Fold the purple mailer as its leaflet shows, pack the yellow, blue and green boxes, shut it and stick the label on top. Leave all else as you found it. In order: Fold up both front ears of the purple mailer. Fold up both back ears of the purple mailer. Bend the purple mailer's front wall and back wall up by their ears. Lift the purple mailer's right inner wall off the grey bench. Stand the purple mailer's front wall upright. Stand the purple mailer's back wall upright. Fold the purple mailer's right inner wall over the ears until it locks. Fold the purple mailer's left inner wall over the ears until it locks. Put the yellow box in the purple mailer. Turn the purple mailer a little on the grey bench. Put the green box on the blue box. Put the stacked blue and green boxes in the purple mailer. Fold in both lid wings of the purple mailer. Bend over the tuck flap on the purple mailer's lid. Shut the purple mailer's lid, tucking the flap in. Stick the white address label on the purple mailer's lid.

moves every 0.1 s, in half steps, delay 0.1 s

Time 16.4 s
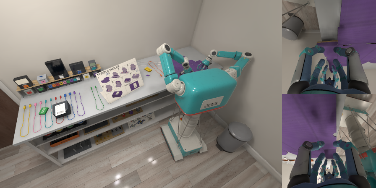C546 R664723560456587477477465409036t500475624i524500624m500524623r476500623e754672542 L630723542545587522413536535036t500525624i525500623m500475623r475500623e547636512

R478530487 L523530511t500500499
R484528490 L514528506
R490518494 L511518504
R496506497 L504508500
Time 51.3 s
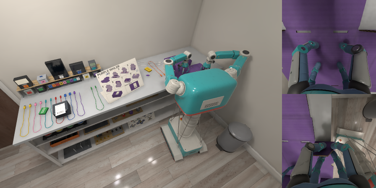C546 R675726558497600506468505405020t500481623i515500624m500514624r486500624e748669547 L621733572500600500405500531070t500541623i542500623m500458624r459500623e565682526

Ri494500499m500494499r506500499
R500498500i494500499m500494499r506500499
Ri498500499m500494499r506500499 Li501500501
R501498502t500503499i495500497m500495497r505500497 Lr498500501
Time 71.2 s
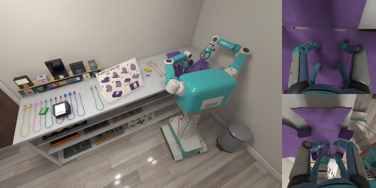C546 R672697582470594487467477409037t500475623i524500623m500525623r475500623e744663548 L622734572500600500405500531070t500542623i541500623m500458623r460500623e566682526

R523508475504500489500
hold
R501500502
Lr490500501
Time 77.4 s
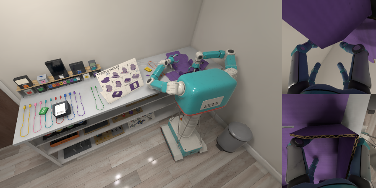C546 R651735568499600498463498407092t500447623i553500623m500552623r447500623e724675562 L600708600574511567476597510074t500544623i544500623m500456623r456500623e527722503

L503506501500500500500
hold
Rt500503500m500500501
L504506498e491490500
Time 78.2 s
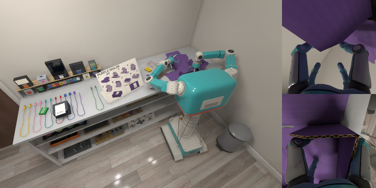C546 R651735568499600498463498407093t500447623i553500623m500553623r447500623e724675562 L600708600574510567477597511074t500544623i544500623m500456623r456500623e522715504

Le480446510
Le486456507
L499502503e492466506
Le496474504
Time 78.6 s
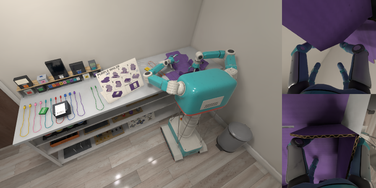C546 R651735568500600498464498407093t500447623i553500623m500553623r447500623e724675562 L600708600574510567477597511074t500544623i544500623m500456623r456500623e517703506

Ri499500500
Le497482504
hold
hold
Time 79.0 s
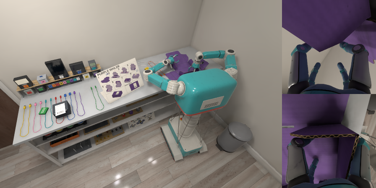C546 R651735568500600498464498407092t500447623i553500623m500553623r447500623e724675562 L600708600574510567477597511074t500544623i544500623m500456623r456500623e517699507

Rm500498500 Le499488503
L500500500498500501500
hold
Le501492502
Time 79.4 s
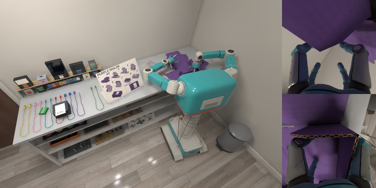C546 R651735568500600498464498407092t500447623i552500623m500553623r447500623e724675562 L600708600574510567477597511074t500544623i544500623m500456623r456500623e516696508

Rm500499500 L501500502
Rt500503500
Le498490501
hold
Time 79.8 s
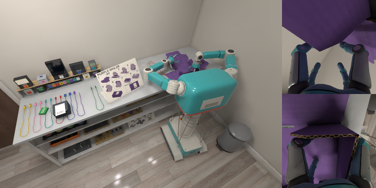C546 R651735568500600498464498407091t500447623i552500623m500552623r447500623e724675562 L600708600574510567477597511074t500544623i544500623m500456623r456500623e516695508

hold
hold
Rm500500501
hold
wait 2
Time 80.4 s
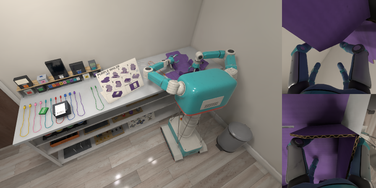C546 R651735568499600498464498407093t500447623i552500623m500553624r447500623e724675562 L600708600574510567477597511074t500544623i544500623m500456623r456500623e516693508

Ri501500500m500499500
Ri501500500 Le502492504
hold
Le502488504
Ri499500500 L498502501
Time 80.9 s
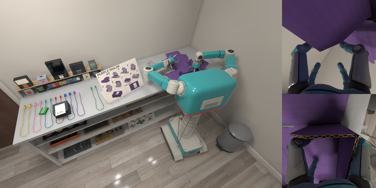C546 R651735568499600498464498407092t500447623i553500623m500553624r447500623e724675562 L600708600574510567477597511074t500544623i544500623m500456623r456500623e516692508

Rm500499499 Le498484501
hold
L501498502e503478505
Le506472508
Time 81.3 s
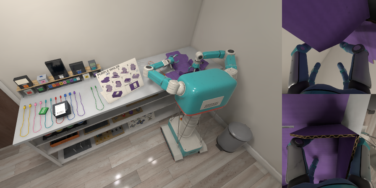C546 R651735568499600498464498407092t500447623i553500623m500552623r447500623e724675562 L600708600574510567477597511074t500544623i544500623m500456623r456500623e516689509

hold
L500500500498500501500e509462509
Rm500500501 Le513446512
Le518448513
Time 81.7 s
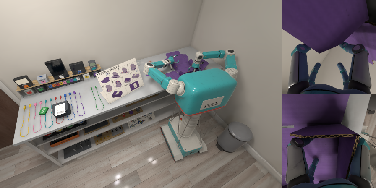C546 R651735568499600498464498407092t500447623i553500623m500552622r447500623e724675562 L600708600574510567477597511074t500544623i544500623m500456623r456500623e517682510

Le522450513
Le519464511
hold
Rt500502500
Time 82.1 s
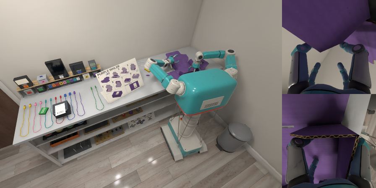C546 R651735568499600498464498407093t500447623i553500623m500553623r447500623e724675562 L600708600574510567477597511074t500544623i544500623m500456623r456500623e521672512

Rm500498500
hold
L499500498
R502520499 L501504488
R500520500 L503508479503500501500
L506506472507500505500
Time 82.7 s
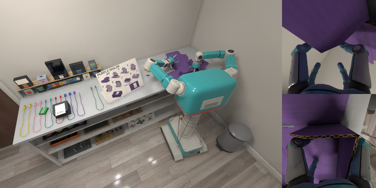C546 R651735568499600498463498407092t500447623i553500623m500553623r447500623e724675562 L600709599574511567477597511074t500544623i544500623m500456623r456500623e520672512

R501520502r500500502 L511502470510502511500
L514496470517504516500
L515492472521506519500
Rt500501501 L517494471522506520500
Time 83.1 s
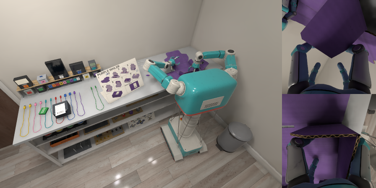C546 R651735568499600498464498407091t500448623i553500623m500553623r448500623e724675562 L602709592574510567470593519074t500544623i544500623m500456623r456500623e518672510

L519492470521508519500e505470502
Rr499500502e485504505 L516494470516508514500
Rr498500501 L514494470512508510500
L514496470508508507500
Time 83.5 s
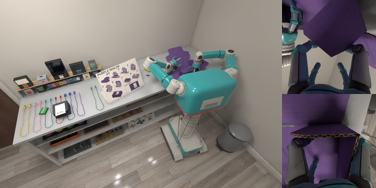C546 R651735568499600498464498407091t500448623i553500623m500553623r448500624e724675562 L606707585576510565458584535074t500544623i544500623m500456623r456500623e518666509

Rt500500501 L514498470507508505500
Rt500499500m500499501 L513500469504508504500
L513502469504508504500
Rr497500501 L514504470506510504500t500500501
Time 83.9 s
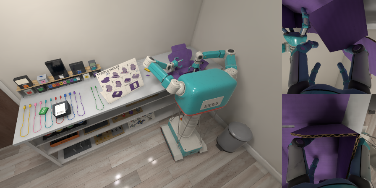C546 R651735568499600499464498407091t500448624i553500623m500553623r448500624e724674562 L609706578579510561456579544074t500544623i544500623m500456623r456500623e518664508

L512506471506510504500
L511508472504508504500
L510510475504508504500
Rr497500501 L509512478504510503500
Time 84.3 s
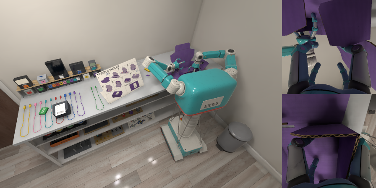C546 R651735568499600499464498407091t500448623i553500623m500553624r448500623e724674562 L612707572583510555456574551073t500543624i544500623m500456623r456500623e517664508

Rt500498500m500498500r497500500 L509514478504508503500t500501499
Ri499500501r496500500 L507514478503506501500t500502499e501504502
L507514483500506500500
L505514488497506499500
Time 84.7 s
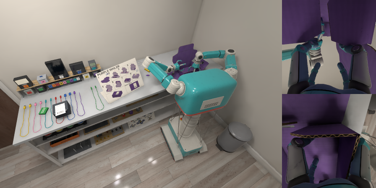C546 R651735568499600499464498407091t500448623i553500623m500553624r448500623e724674562 L614709566585510551458570557072t500542623i544500623m500456623r456500623e516664508

Rm500499500 L503516492495504498500t500503500
Ri499500500
Rt500497500 L501512497496500497500i506500499
L500512500
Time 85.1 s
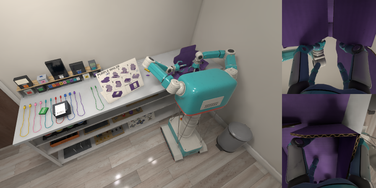C546 R651735568500600499464499407091t500448623i553500624m500553623r448500623e723674562 L614710564587511548459570558073t500543623i538500623m500456623r456500623e516665508

Rm500499500r496500501 Lt500503500i509500499
Li510500500
Rr495500501 Li512500500
R501518502t500494500i502500500m500502500r492500501 Li512500500
R501506502t500493500i503500500 L500514500t500504500i513500499
